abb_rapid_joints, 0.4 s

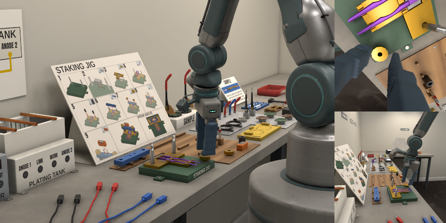R joints 0 23 133 -17 16 126, 459 -21 53, 16 -8 -98, 93 -33 18, 34. Torso joints 139. Base. Camera -689 866 454, 81 -55 -21, -56 -83 -1
MoveAbsJ [0.1,22.5,132.6,-16.9,16.0,125.6], vmax, fine, tool0;
g_MoveTo 33.9;
Set_torso [139.4];
Set_base [0.0,0.0,0.0];

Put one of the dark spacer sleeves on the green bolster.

MoveAbsJ [7.7,22.7,124.2,-10.7,27.1,131.5], vmax, fine, tool0;
g_MoveTo 26.9;
Set_base [0.2,0.0,0.0];
